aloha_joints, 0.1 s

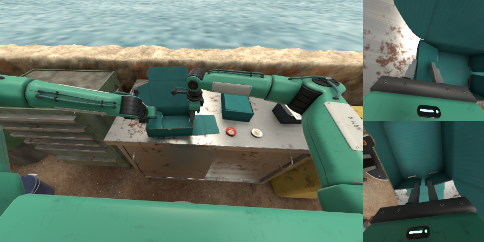R joints 90 22 -94 96 89 -86 -21, 575 -29 975, 1 0 -100, 100 8 1, 21. L joints 105 48 -120 127 50 -62 96, 561 188 970, 56 -7 -83, 3 -99 10, 36. Torso joints 649. Base. Head 3 49. Camera 132 6 1437, 66 3 -75, 5 -100 0
[1.840, 0.831, -2.090, 2.216, 0.878, -1.080, 1.682, 0.33, 1.575, 0.380, -1.640, 1.671, 1.557, -1.498, -0.359, 0.19, 0.649, 0.000, 0.000, 0.000, 0.051, 0.851]

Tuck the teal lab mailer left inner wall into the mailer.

[1.808, 0.780, -2.109, 2.195, 0.852, -1.141, 1.727, 0.28, 1.566, 0.378, -1.646, 1.668, 1.554, -1.492, -0.362, 0.20, 0.649, 0.000, 0.000, 0.000, 0.051, 0.851]
